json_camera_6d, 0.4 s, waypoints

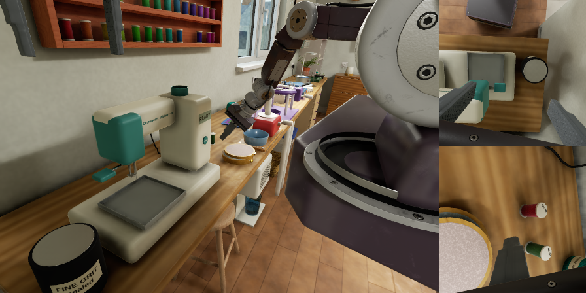R 16 -43 970, -53 61 58, -71 -70 9, 0. L -210 -147 336, -4 91 42, -63 31 -71, 110. Camera 444, 4 -91 -42
{"right": {"position": [0.016, -0.043, 0.970], "rotation": [-0.465, 0.360, -0.809, -0.706, -0.702, 0.094], "gripper": 0.000}, "left": {"position": [-0.210, -0.147, 0.336], "rotation": [0.776, 0.290, -0.560, -0.629, 0.305, -0.715], "gripper": 0.110}}

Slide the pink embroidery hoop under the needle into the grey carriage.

{"right": {"position": [0.025, -0.011, 0.978], "rotation": [-0.464, 0.359, -0.809, -0.706, -0.703, 0.093], "gripper": 0.000}, "left": {"position": [-0.210, -0.146, 0.336], "rotation": [0.776, 0.290, -0.560, -0.629, 0.305, -0.715], "gripper": 0.110}}
